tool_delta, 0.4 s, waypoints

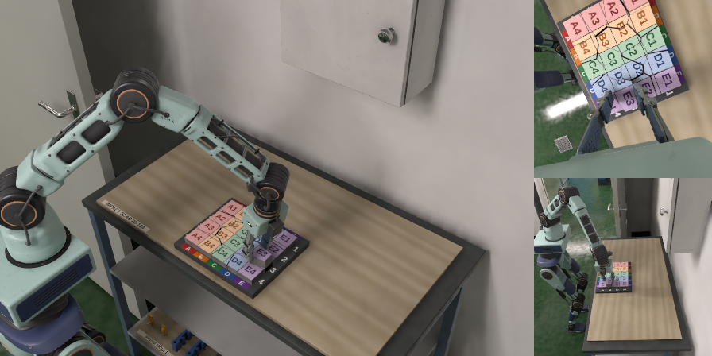R -64 1184 1111, -17 96 20, 76 0 65, 45. Base. Camera 2094, -2 65 76, 100 3 0

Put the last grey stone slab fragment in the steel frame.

R497500510500500500492 B500500500
